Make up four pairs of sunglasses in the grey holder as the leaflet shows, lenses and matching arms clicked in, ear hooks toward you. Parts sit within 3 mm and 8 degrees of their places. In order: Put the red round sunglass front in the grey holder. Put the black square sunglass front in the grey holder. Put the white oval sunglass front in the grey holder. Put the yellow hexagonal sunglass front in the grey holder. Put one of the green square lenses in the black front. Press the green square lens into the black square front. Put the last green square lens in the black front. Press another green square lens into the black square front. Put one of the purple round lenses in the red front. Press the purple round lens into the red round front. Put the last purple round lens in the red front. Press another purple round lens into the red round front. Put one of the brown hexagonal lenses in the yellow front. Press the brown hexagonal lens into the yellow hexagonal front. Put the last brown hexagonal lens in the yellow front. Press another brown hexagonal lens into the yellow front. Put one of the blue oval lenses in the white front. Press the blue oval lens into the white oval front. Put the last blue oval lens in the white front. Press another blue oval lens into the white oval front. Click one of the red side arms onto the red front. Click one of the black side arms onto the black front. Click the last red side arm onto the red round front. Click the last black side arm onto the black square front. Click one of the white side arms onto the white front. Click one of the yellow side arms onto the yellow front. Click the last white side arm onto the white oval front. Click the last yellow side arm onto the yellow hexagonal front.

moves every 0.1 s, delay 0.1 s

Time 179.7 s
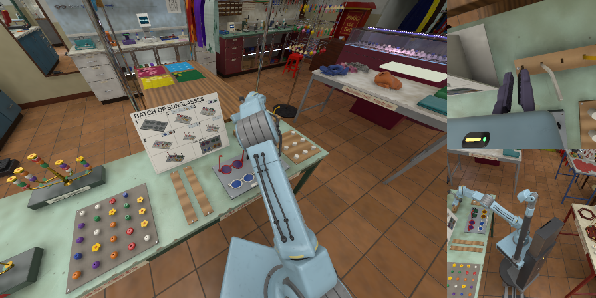C546 R523629429475585545588500548014e522565328 E515546

hold
hold
hold
hold
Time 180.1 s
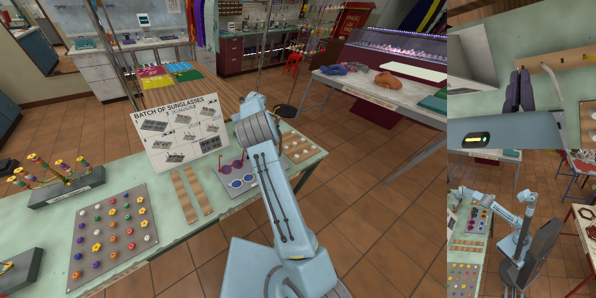C546 R523629429475586545588500548004e522565328 E515546

hold
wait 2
R501493500
R501485499
R501478499
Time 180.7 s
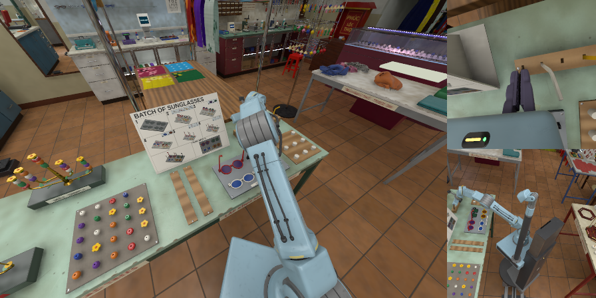C546 R523628429475586545587500548003e522564328 E515546

R501476499
R502476496
R504480492
R510486483
